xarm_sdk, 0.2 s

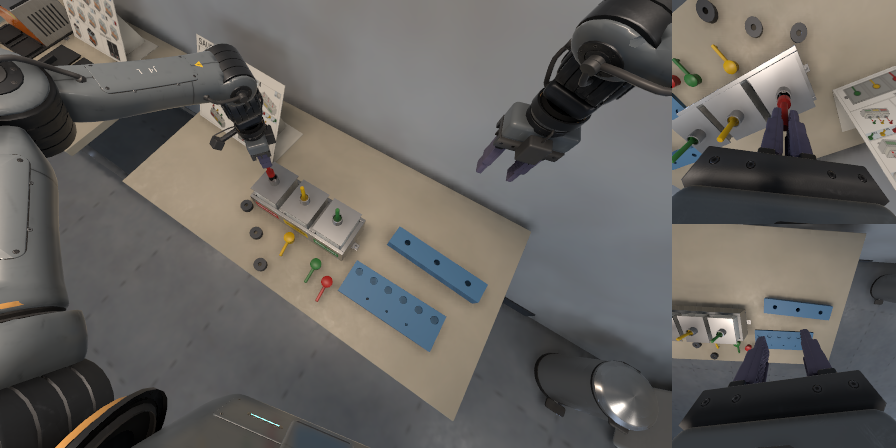R 570 -180 459, 1 0 -100, -2 -100 0, 46. L 560 351 250, 0 0 -100, 79 61 0, 10. Base. Head 19 69. Camera 213 18 868, 34 12 -93, 32 -95 0
right.set_servo_cartesian([569.9, -180.4, 459.2, -179.9, -0.3, -1.0])
right.set_gripper_position(412)
left.set_servo_cartesian([560.2, 350.8, 250.0, 179.9, 0.2, 127.7])
left.set_gripper_position(93)
base.move(0.0, 0.0, 0.0)
head.move(18.9, 68.6)

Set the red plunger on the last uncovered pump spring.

left.set_servo_cartesian([559.5, 349.5, 242.0, 179.9, 0.2, 127.7])
left.set_gripper_position(58)
base.move(0.0, -0.1, 0.0)
head.move(18.9, 68.5)
